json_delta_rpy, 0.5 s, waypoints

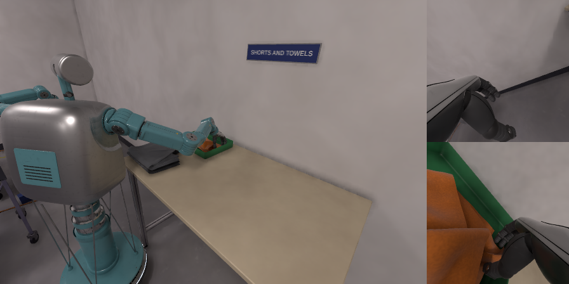R 522 -620 847, -6 -8 -99, 80 -60 0, 47, tips 15 16 124, 21 77 125, 4 77 125. L 464 403 1012, 9 -1 -100, -99 12 -9, 68, tips 15 -5 124, 21 -88 125, 4 -88 125. Base. Camera -651 -742 1438, 90 13 -42, 15 -99 2

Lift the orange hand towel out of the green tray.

{"right": {"grip": 0.00, "thumb": {"thumb_x": 3.1, "thumb_y": 35.0, "thumb_z": -9.1}, "index": {"index_x": -1.0, "index_y": -23.8, "index_z": -5.1}, "middle": {"middle_x": 0.0, "middle_y": -14.5, "middle_z": -3.1}}, "left": {"thumb": {"thumb_x": 0.0, "thumb_y": -0.3, "thumb_z": 0.0}, "index": {"index_x": 0.0, "index_y": 0.2, "index_z": 0.0}, "middle": {"middle_x": 0.0, "middle_y": 0.2, "middle_z": 0.0}}, "base": {"forward": 0.0, "left": 0.1, "turn_left": 0.0}}
